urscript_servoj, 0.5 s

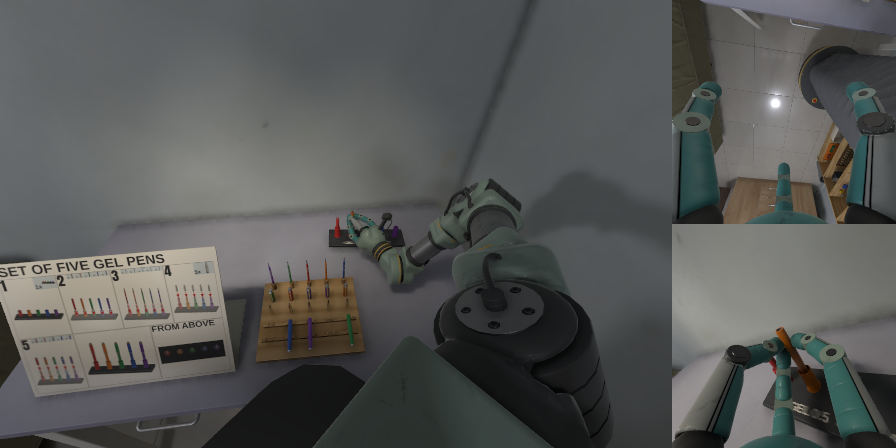R joints 54 69 -119 87 -33 -85 -30, 509 -558 94, 97 -25 0, -14 -51 -85, 7, tips 0 -8 147, 14 9 150, -8 4 147. L joints 109 58 -80 126 -115 132 -67, 359 268 369, 0 1 -100, 0 -100 -1, 142, tips 0 82 147, 71 -41 147, -71 -41 147. Torso joints 375. Base. Head -45 42. Camera 84 -60 667, 52 -52 -67, -71 -71 0
servoj([0.9465, 1.1963, -2.0720, 1.5233, -0.5785, -1.4852, -0.5235]) # right
rq_move(243) # right
set_thumb([0.000, -0.008, 0.147]) # right
set_index([0.014, 0.009, 0.150]) # right
set_middle([-0.008, 0.004, 0.147]) # right
servoj([1.9032, 1.0152, -1.4004, 2.1950, -2.0055, 2.3079, -1.1737]) # left
rq_move(0) # left
set_thumb([0.000, 0.082, 0.147]) # left
set_index([0.071, -0.041, 0.147]) # left
set_middle([-0.071, -0.041, 0.147]) # left
set_torso([0.375])
set_base([0.000, 0.000, 0.0000])
set_head([-0.7828, 0.7342])

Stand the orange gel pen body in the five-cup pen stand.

servoj([0.8828, 1.1410, -2.0571, 1.4375, -0.5733, -1.5076, -0.4761]) # right
rq_move(255) # right
set_thumb([0.000, -0.006, 0.146]) # right
set_index([0.001, 0.001, 0.144]) # right
set_middle([-0.002, 0.005, 0.145]) # right
set_base([0.000, 0.000, 0.0002])
